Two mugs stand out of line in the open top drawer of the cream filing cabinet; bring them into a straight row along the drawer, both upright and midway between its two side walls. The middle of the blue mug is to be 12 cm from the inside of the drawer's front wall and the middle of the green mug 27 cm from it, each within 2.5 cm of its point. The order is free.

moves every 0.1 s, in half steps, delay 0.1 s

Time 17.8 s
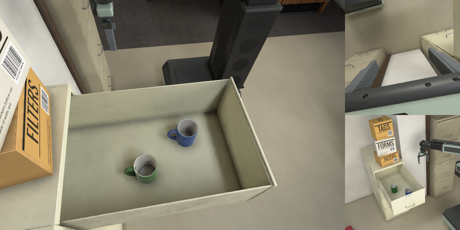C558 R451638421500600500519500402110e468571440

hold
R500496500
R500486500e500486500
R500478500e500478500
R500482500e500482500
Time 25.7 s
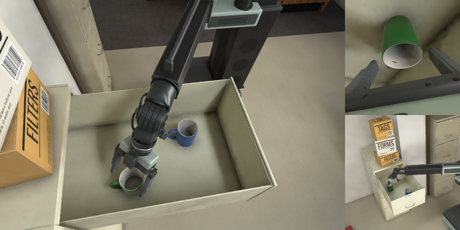C558 R475677296470587460581500441110e501619347

R500548500e500542500
R500540500e504542505
R500524500e503528506
hold
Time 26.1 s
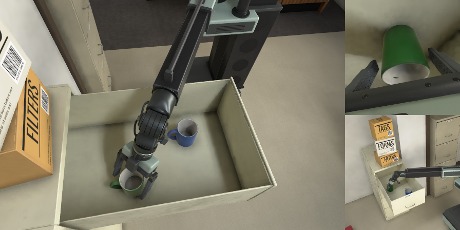C558 R475685296469586459580500441110e502628348

hold
R499498497500500500460
R497498496500498500460
R499500497500498500460
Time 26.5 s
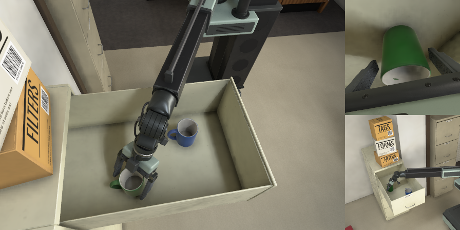C558 R475685296469586458581500441098e502628348

R500500500500500500460
R500500500500500500490
R500500500500500500490
R500500500499500497490
hold
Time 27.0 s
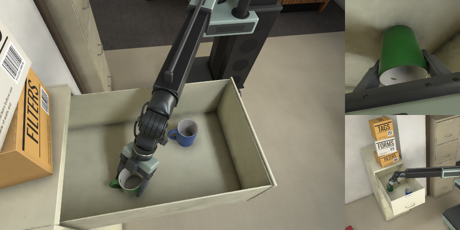C558 R475685296469586459581501441079e502628348

R500500500500500500500
hold
hold
hold
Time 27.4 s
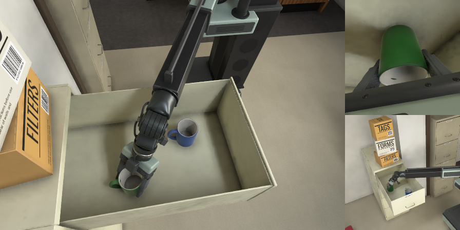C558 R475685296469586458581500441079e502628348

R500490500e498490499
R500478500e498478499
R500470500e498472499
R500476500e500478500
hold
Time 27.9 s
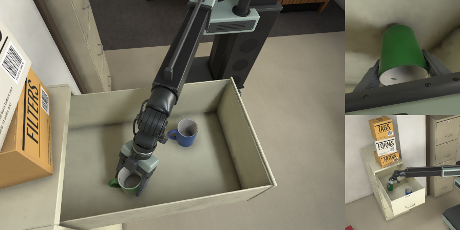C558 R475681296470586458581500441079e501623348

hold
hold
hold
R516498516
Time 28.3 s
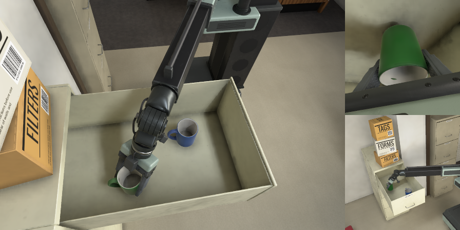C558 R475680296470586458581500441079e501623348

R533498532
R550496546
R561498554
R566500559
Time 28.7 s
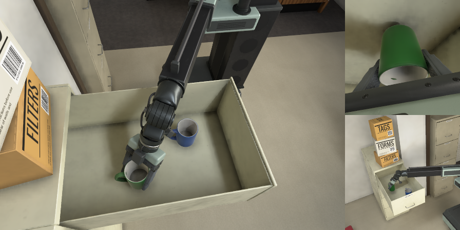C558 R483680303470586458581500441079e511622357

R566502559
R564502558
R559500555
R548500542
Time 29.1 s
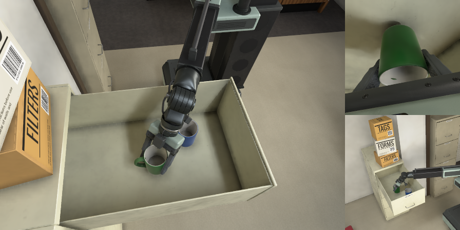C558 R498680316470586458581500441079e524622371

R532500529
R516502513
hold
R500500500
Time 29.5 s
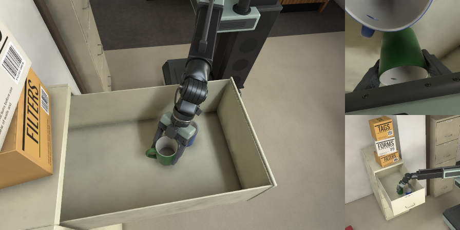C558 R504680322470586458581500441079e528622374

hold
R502500501
R502510501e501512503
R500522500e501524503
R500528500e499530502
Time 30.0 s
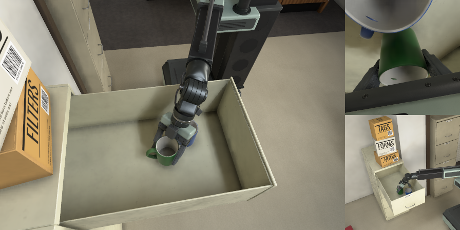C558 R504681322470586458581500441079e528625374

R499522502e499524502
Re500512500
hold
hold
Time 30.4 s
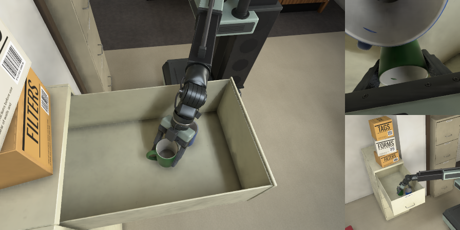C558 R504685322469586458581500441079e528628374

hold
R500498500500500500500
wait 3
R500500500500500500531
hold
hold
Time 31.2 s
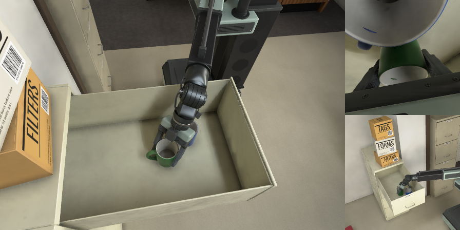C558 R504685322469586459581501441079e528628374

hold
hold
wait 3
R500496500
R500484500e500486500
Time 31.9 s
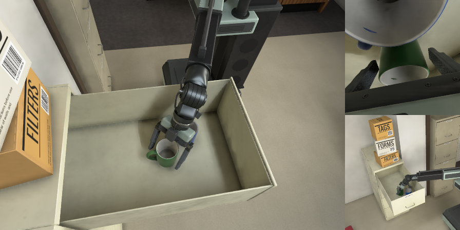C558 R504685322469586458581501441110e528628374

R500470500e500470500
R500456500e501462503
R500446500e505456507
R500444500e505456507
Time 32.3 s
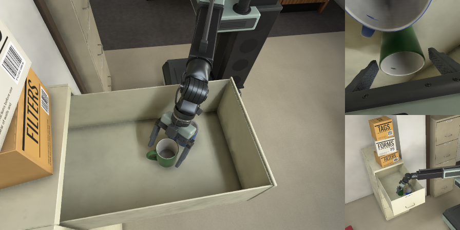C558 R504678322469585458581501441110e528622374

R500446500e503458504
R500450500e499458502
R500448500e501458503
R500450500e499458502
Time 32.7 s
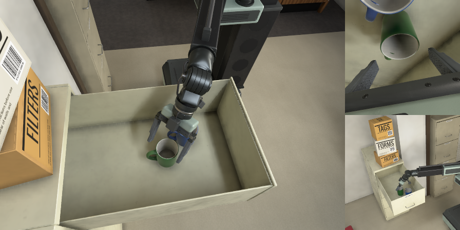C558 R504666322468585457581501441110e528609375

R500454500e496458498
R500466500e495462493
Re496480495
R500498500
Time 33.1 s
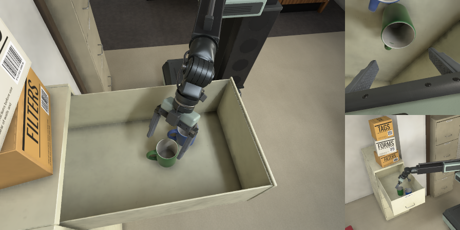C558 R504659322469586458581501441110e528602374

hold
hold
hold
R511508513507500495500
R525520530515500490500
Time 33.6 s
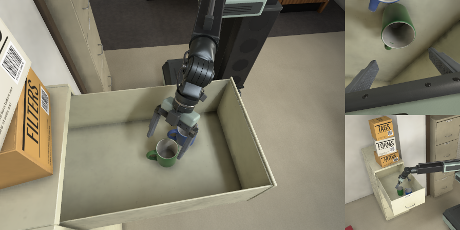C558 R504659322469586458581501441110e528602374

R536528543520498484500
R544530554528498479500
R547528560530500478500
R550524559530500478500
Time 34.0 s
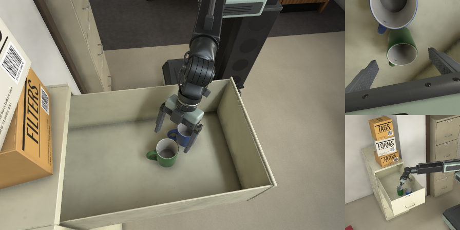C558 R512665332481595475581500442110e528602374

R549518556530498478500
R545510555528498479500
R536504543523500483500
R523502529516500488500
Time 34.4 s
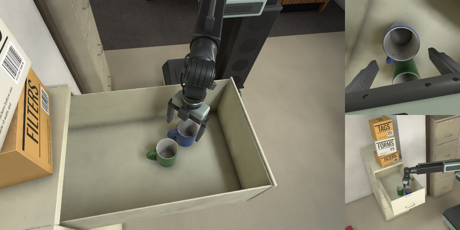C558 R522669345496600495582500443110e528602373

R510502515508500493500
R503500506
hold
hold
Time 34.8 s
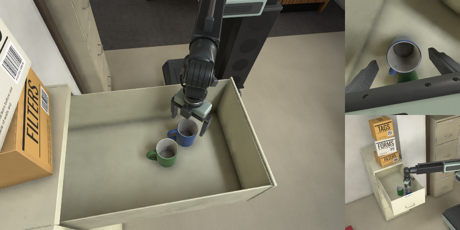C558 R525669348500600500582500443110e528602372

R498500499
R498508499e499508497
R500524500e501526498
R500542500e501538498
R500552500e501544498
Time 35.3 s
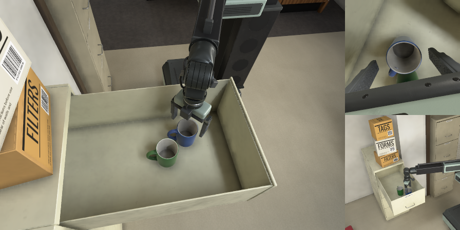C558 R525673348500600500582500443110e528607372

R500556500e501544498
R500554500e501542498
R500550500e501542498
R500540500e501540498
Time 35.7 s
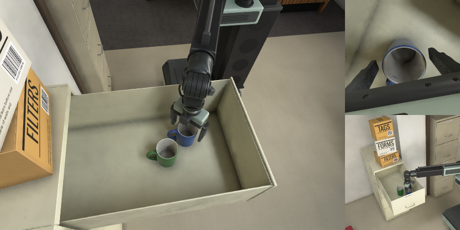C558 R525683348500600500582500443110e528617372

hold
hold
hold
R496500498500500500460
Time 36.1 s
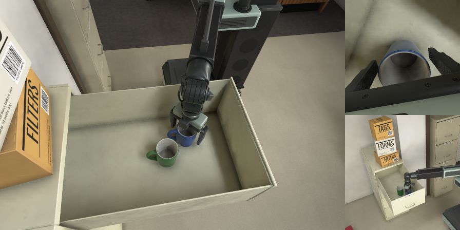C558 R525687348500600500582500443110e528620372

R495500497500500500460
R496500500500498500460
hold
hold
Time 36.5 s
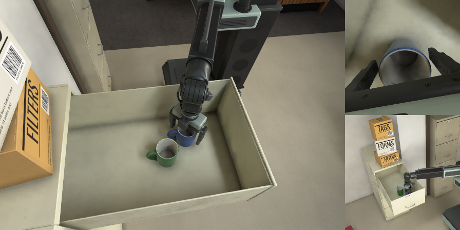C558 R524687347500600500582500443105e527620372

R501500498500500500460
R500500500500500500490
R500498500500500500490
R500498500500500500490
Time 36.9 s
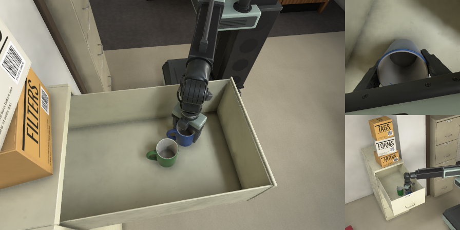C558 R524687347500600500582500443079e527620372

hold
R500500500
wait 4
R500496500
R500484500e501486498
R500474500e500474500
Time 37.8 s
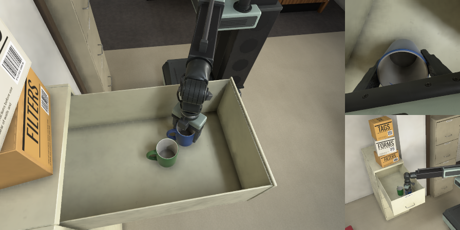C558 R524686347500600500582500443079e527618372

R500472500e500474500
R500482500e500484500
Re500496500
hold
